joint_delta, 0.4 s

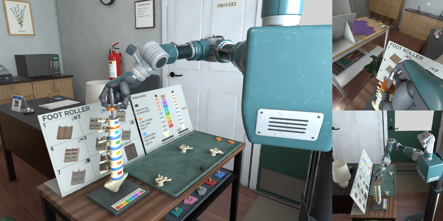R joints 99 61 -98 127 59 -57 93, 509 -86 320, 5 44 -90, 99 -12 0, 13, tips 17 27 107, 17 66 108, 6 45 62, -10 43 56, -22 42 51. Torso joints 741. Base. Camera 105 553 522, 31 -91 -27, -95 -33 -1

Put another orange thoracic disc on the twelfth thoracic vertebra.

R468497477499441524527487t500506498i501494497m500500500r500500500l500500500 B500500500
